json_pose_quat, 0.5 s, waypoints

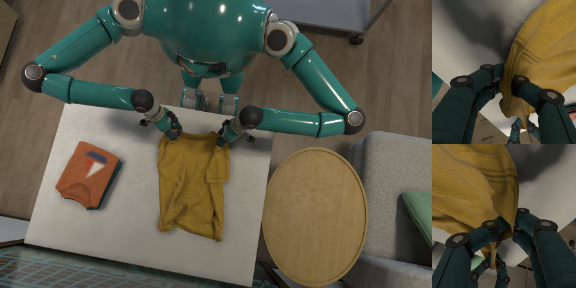R 364 -61 69, 14 38 -92, -93 -27 -25, 0, tips 0 -2 143, 12 5 149, -12 1 147. L 355 101 60, 13 -37 -92, 93 -27 24, 0, tips 0 7 145, 12 -2 147, -12 -1 146. Base. Camera 615 136 1179, -20 -4 -98, -17 99 -1
{"right": {"position": [0.364, -0.061, 0.069], "rotation": [0.197, -0.795, 0.571, 0.056], "gripper": 0.000, "thumb": [0.000, -0.002, 0.143], "index": [0.012, 0.005, 0.149], "middle": [-0.012, 0.001, 0.147]}, "left": {"position": [0.355, 0.101, 0.060], "rotation": [0.190, 0.795, 0.573, -0.057], "gripper": 0.000, "thumb": [0.000, 0.007, 0.145], "index": [0.012, -0.002, 0.147], "middle": [-0.012, -0.001, 0.146]}, "base": [0.000, 0.000, 0.000]}

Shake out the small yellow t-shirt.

{"right": {"position": [0.343, -0.061, 0.047], "rotation": [0.148, -0.721, 0.669, 0.106], "gripper": 0.001, "thumb": [0.000, 0.023, 0.125], "index": [0.012, -0.024, 0.130], "middle": [-0.012, -0.025, 0.131]}, "left": {"position": [0.334, 0.102, 0.040], "rotation": [0.137, 0.722, 0.669, -0.107], "thumb": [0.000, -0.023, 0.125], "index": [0.012, 0.023, 0.131], "middle": [-0.012, 0.023, 0.131]}}
